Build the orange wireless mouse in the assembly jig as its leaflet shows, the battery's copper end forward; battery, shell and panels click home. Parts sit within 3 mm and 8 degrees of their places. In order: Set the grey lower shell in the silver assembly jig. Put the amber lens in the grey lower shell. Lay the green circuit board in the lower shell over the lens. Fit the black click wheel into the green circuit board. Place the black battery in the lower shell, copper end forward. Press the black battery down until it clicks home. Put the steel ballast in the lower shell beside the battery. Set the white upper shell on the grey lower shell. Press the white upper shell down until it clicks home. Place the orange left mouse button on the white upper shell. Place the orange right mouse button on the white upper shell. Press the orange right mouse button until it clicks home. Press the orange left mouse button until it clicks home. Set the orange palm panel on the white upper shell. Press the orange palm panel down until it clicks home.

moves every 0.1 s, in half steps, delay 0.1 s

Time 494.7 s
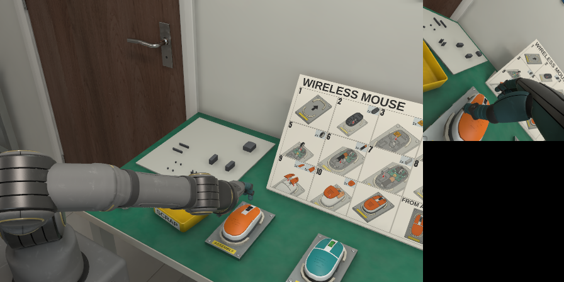C534 R511669439514597517551478583052t560542592i521608593m503606602e437591368

Rt487546469
Rt487523483i500502498m500509492
Rt495505497i498494506m500499501
Rt498489508i493469521m500469515
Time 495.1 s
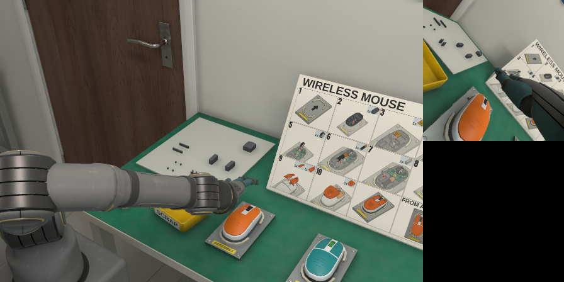C534 R511669439514597517551478583023t550586562i522618584m503625589e437591368

Rt491476512i492441523m500427506
Rt480464508i495431514m502419476
Rt473461498i499448503m502442461
Ri501471496
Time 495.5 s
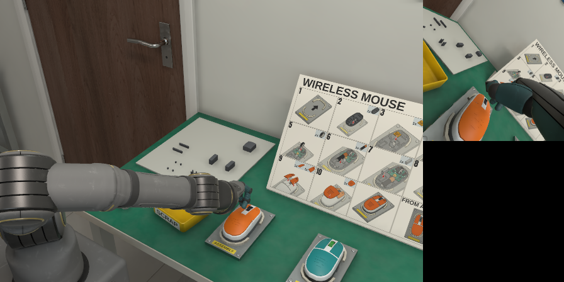C534 R511669439514597517551478583000t532555573i514551607m504541579e437591368

Ri500490498
Rt493493499m500499494
R502500501497500501500t497498499i500498499m500500496
R503502499491500506500t498499499i500499500
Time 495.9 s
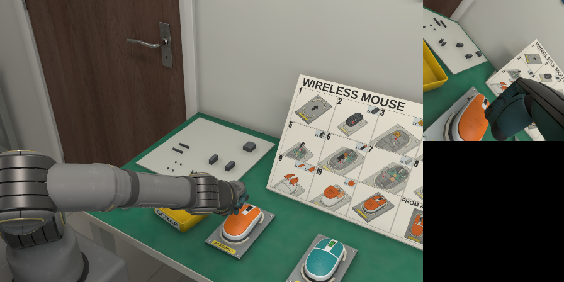C534 R511669439514597517551478583000t519538569i514541605m505537564e437591369

R504506498483500515500t499499498
R505508496475498522500i500499500
R505510496472498524500i500499500
R506516499477500520500
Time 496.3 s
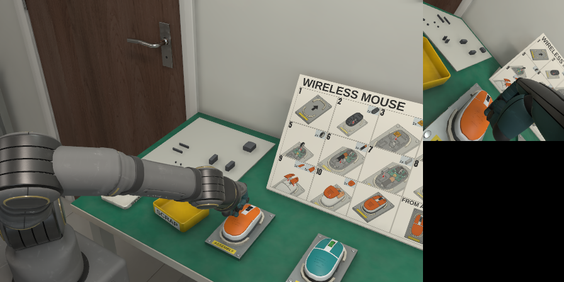C534 R511670438506600508552491585000t518537567i514540605m505537563e439586377

R506522502482500512500
R505522503
R504518505
R506510506
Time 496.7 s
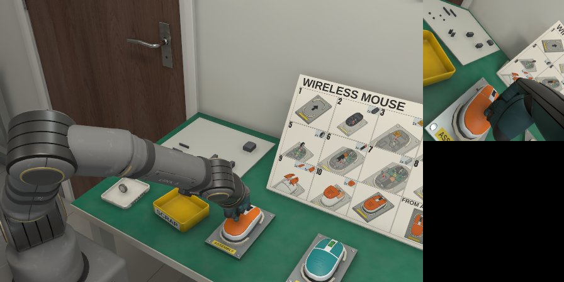C534 R511673438500600500552500585000t518537567i515539604m505537563e442585382

R506506506
R504508505
R502512504i500502501
R501516503
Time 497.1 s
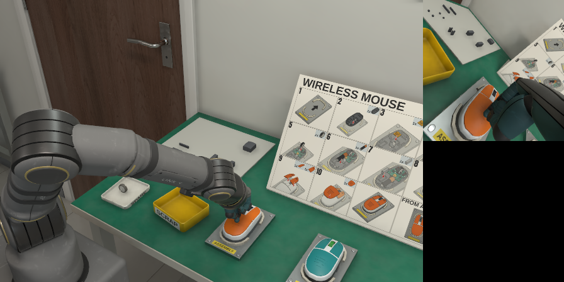C534 R512674439501600500552500585000t518537567i515537603m505537563e443585383

R500520500
R498522499i499505502
R498526499
Ri499507502
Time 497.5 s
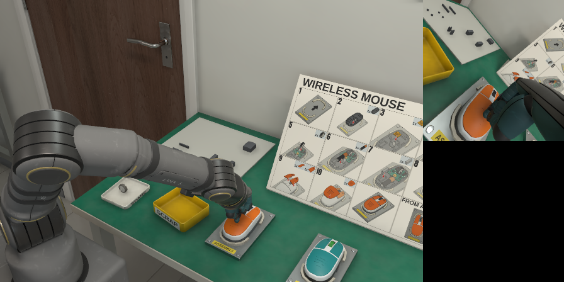C534 R512674439501600500552499585000t518537567i515535603m505537563e444585383

hold
Ri498508503
hold
Ri498509503
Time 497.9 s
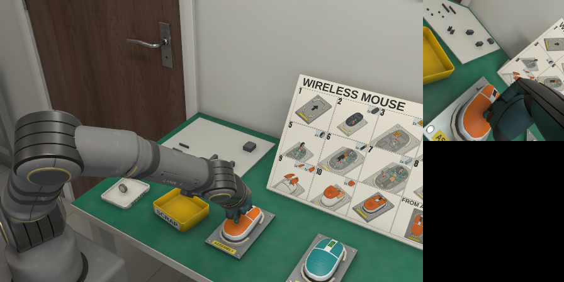C534 R512674439501600500552499585000t518536568i515534602m505537563e444586383

R497522498i498510503
R497518498i498511504
R497502498i498512504
R496482495
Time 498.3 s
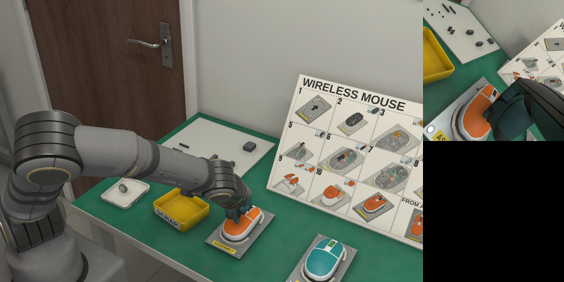C534 R512674439501600500552500585000t518536568i515535603m505537563e444586383

R492454490i497513504
R488428482i497513503
R482410473500500500500i500501500
R477410465i501494499
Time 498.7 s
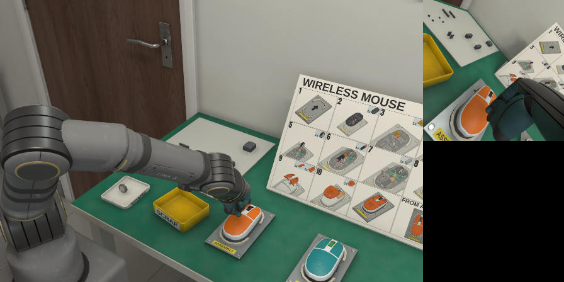C534 R511666437501600500552500585000t518537567i513547606m505537563e437582383

R477422465i501494498
R481440470
R486462481
hold
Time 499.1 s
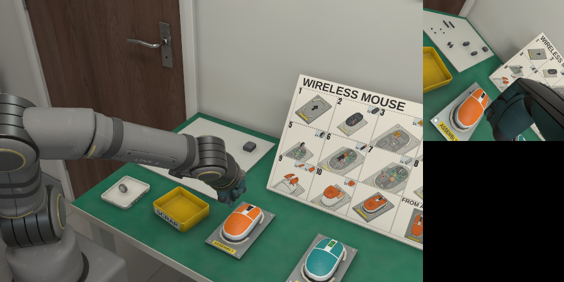C534 R508656432501600500552500585000t518537567i514540604m505537563e428580384

R498492496
hold
hold
hold
Ri500498500
